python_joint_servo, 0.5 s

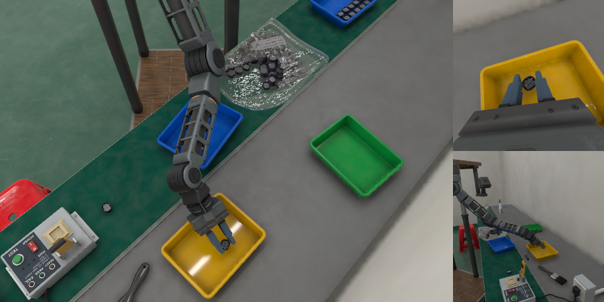R joints 136 -38 -118 70 7 -61 120, 1005 209 57, 59 46 -67, 62 -79 0, 29. Torso joints 416. Camera 1264 204 1052, -48 1 -88, 2 100 0
arm.servo_j([2.373, -0.664, -2.067, 1.217, 0.128, -1.066, 2.087])
arm.gripper.move(0.029)
torso.move(0.416)

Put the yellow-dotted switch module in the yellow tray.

arm.servo_j([2.379, -0.666, -2.068, 1.211, 0.127, -1.067, 2.082])
arm.gripper.move(0.001)
